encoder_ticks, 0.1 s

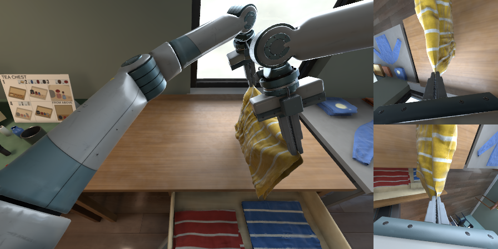R joints 128 39 -114 130 131 -104 86, 348 -282 1109, -36 -44 -82, 1 -88 47, 3. L joints 93 -13 -68 53 83 -80 67, 687 -282 1110, 14 -47 -87, 0 88 -47, 2. Torso joints 684. Base. Head 0 45. Camera 137 -2 1412, 70 0 -71, 0 -100 0
3506,2489,751,3524,3538,868,3024,3,3109,1906,1276,2657,2998,1138,2810,2,684,0,0,2048,2049,2561

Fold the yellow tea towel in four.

3506,2489,751,3524,3539,867,3025,1,3108,1906,1276,2658,2998,1138,2811,0,684,0,0,2048,2049,2559
